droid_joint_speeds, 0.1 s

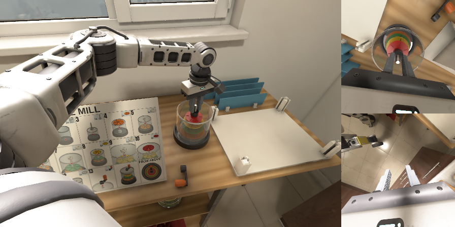R joints 103 64 -80 121 -74 104 -30, 349 -250 1137, 0 0 -100, 100 0 0, 41. L joints 87 35 -98 71 91 -80 97, 543 225 954, 0 0 -100, -87 49 0, 21. Torso joints 478. Base. Head 34 43. Camera 109 46 1356, 61 41 -68, 56 -83 0

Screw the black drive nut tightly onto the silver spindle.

[-0.03, 0.01, -0.01, 0.02, -0.03, -0.03, 0.00, 0.63, -0.06, 0.00, 0.03, -0.01, -0.02, 0.01, 2.21, 0.81, 0.014, 0.000, 0.000, 0.00, 0.00, 0.00]
